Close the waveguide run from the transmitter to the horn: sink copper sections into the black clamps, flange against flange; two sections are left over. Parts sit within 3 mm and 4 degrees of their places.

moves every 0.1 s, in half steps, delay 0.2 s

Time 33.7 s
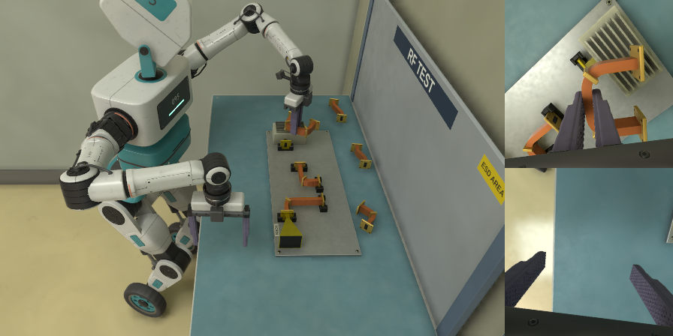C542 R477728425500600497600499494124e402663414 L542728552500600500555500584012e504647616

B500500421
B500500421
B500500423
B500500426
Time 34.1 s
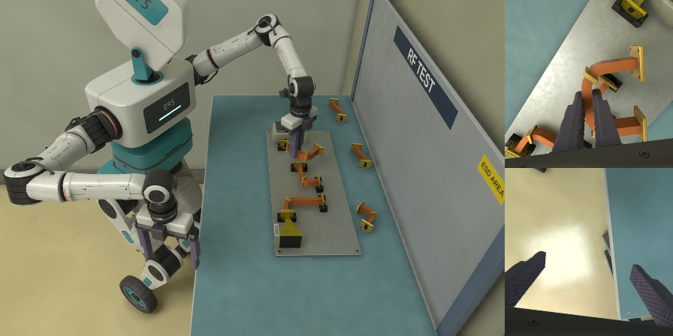C542 R445728411500600497595499470124e370663419 L538728519500600500573500568012e517647589

B500500429
B500500434
L501498502 B500500440
B500500447
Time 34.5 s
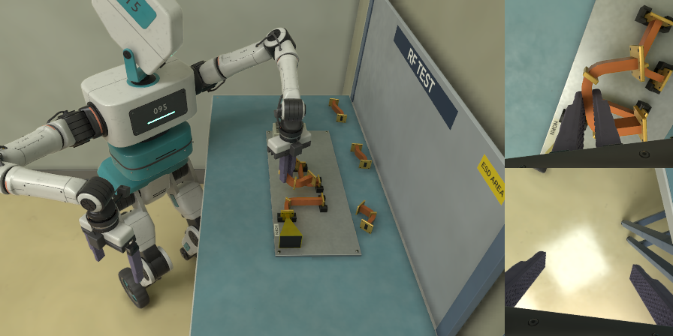C542 R412728405499600497586499449124e341663430 L528728488500600500587500550012e524647562

B500500454
R502500499 B500500462
B500500470
L501498502 B500500480
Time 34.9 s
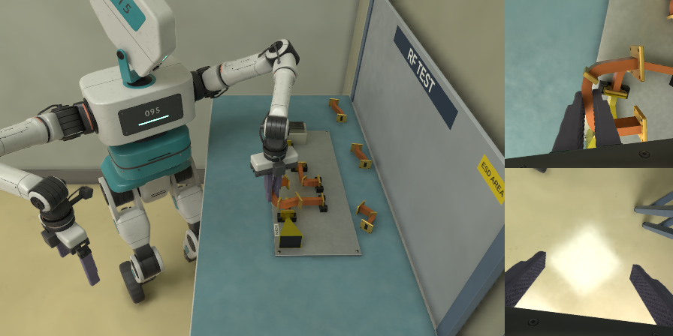C542 R387728406499600498576499435124e322663442 L516728469500600500594500534012e524647542

R503500501500498500500 B500500489
L503498503
L503498501
hold
